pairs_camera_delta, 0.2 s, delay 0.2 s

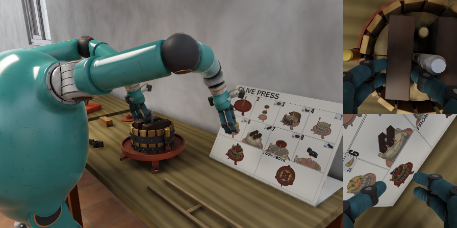R 222 42 1064, 41 82 41, -26 53 -80, 37, tips 0 -28 145, 12 26 147, -12 27 147. L -114 27 1201, 23 85 47, 62 24 -75, 27, tips 0 21 145, 12 -23 146, -12 -23 146. Base. Camera 1338, -3 -95 -30

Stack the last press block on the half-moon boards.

R: position x=+0 y=+0 z=+0 grip=+1 thumb thumb_x=+0 thumb_y=+1 thumb_z=+0 index index_x=+0 index_y=-1 index_z=+0 | L: position x=+0 y=+0 z=+0 rotation rx=+0.0 ry=+0.0 rz=-0.1 grip=+3 thumb thumb_x=+0 thumb_y=+2 thumb_z=+0 index index_x=+0 index_y=-2 index_z=+0 middle middle_x=+0 middle_y=-2 middle_z=+0
